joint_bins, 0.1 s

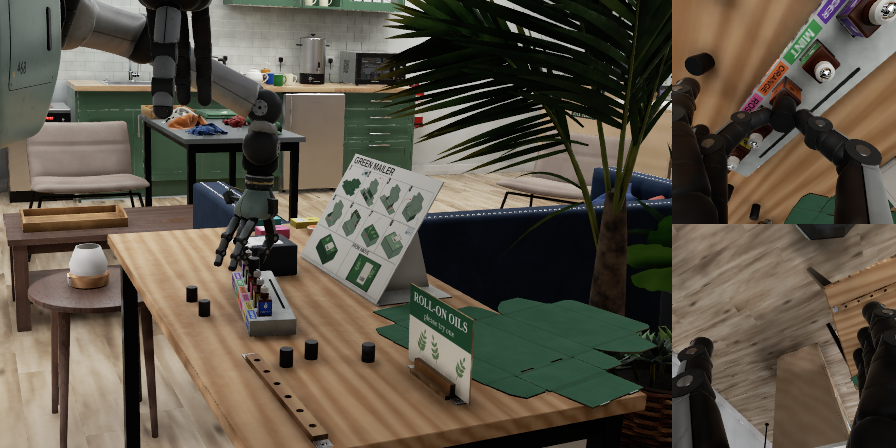R joints 164 55 -134 131 -84 42 62, 365 -303 499, 0 0 -100, 0 100 0, 126, tips 0 -75 145, 23 74 147, 0 74 147, -23 74 147. L joints 69 76 -96 89 -65 -1 -33, 413 517 103, -5 -5 -100, 71 70 -7, 17, tips 0 17 144, 23 -78 145, 0 -18 146, -23 -78 145. Torso joints 851. Base. Camera 487 -1164 566, 5 97 -22, 100 -5 3

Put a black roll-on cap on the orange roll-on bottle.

128 128 128 128 128 128 128 255 128 128 128 128 128 128 128 128 128 128 128 128 130 127 126 129 127 125 86 4 128 128 128 128 128 128 128 128 128 128 128 128 128 128 128 128
